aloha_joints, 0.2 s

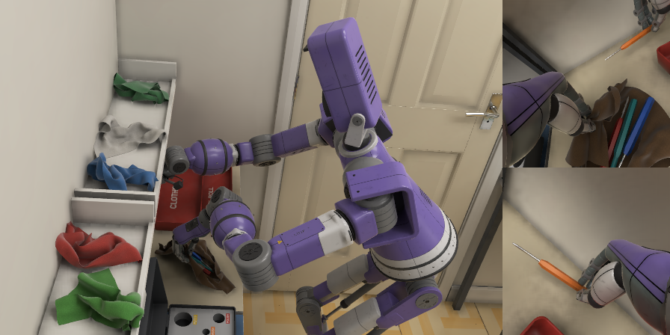R joints 76 23 -39 65 35 -48 8, 706 -159 55, 16 4 -99, 95 26 17, 7, tips 16 35 124, 22 57 126, 4 57 126, -13 52 121. L joints 99 24 -93 103 31 -87 97, 529 26 68, 0 0 -100, -98 -22 0, 0, tips 15 -37 126, 21 -53 126, 4 -50 127, -13 -47 122. Torso joints 377. Base. Camera 472 1266 1305, -7 -80 -59, -100 1 9
[1.721, 0.419, -1.623, 1.794, 0.539, -1.514, 1.687, 0.00, 0.015, -0.037, 0.126, 0.021, -0.053, 0.126, 0.004, -0.050, 0.127, -0.013, -0.047, 0.122, 1.324, 0.393, -0.673, 1.132, 0.620, -0.839, 0.131, 0.08, 0.016, 0.035, 0.124, 0.022, 0.057, 0.126, 0.004, 0.057, 0.126, -0.013, 0.052, 0.121, 0.377, 0.000, 0.000, 0.000]

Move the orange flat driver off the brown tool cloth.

[1.722, 0.419, -1.623, 1.794, 0.539, -1.514, 1.687, 0.00, 0.017, -0.059, 0.117, 0.020, -0.041, 0.121, 0.004, -0.042, 0.122, -0.013, -0.048, 0.122, 1.312, 0.374, -0.657, 1.124, 0.512, -0.839, 0.243, 0.00, 0.017, 0.049, 0.120, 0.020, 0.046, 0.122, 0.004, 0.054, 0.124, -0.013, 0.051, 0.121, 0.377, 0.000, 0.000, 0.000]
